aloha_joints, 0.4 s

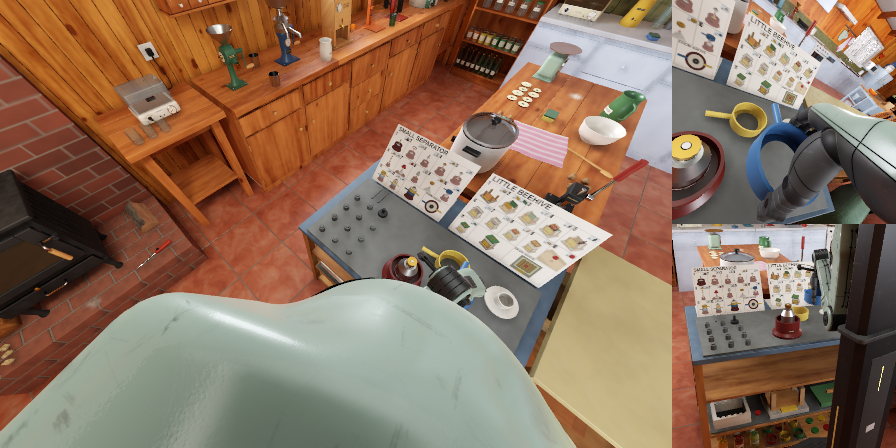R joints 23 -8 134 -11 -90 15, 438 -178 222, 0 0 -100, 74 -67 0, 115, tips 19 -12 147, 28 133 145, 5 129 149, -16 125 146. Torso joints 784. Base. Camera 89 34 940, 45 26 -85, 50 -87 0
[0.407, -0.146, 2.347, -0.197, -1.579, 0.261, 1.00, 0.019, -0.012, 0.147, 0.028, 0.133, 0.145, 0.005, 0.129, 0.149, -0.016, 0.125, 0.146, 0.784, 0.000, 0.000, 0.000]

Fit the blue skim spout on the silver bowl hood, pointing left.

[0.453, -0.150, 2.351, 0.023, -1.554, -0.020, 0.94, 0.017, -0.002, 0.149, 0.027, 0.120, 0.149, 0.006, 0.118, 0.151, -0.016, 0.122, 0.146, 0.784, 0.000, 0.000, 0.000]
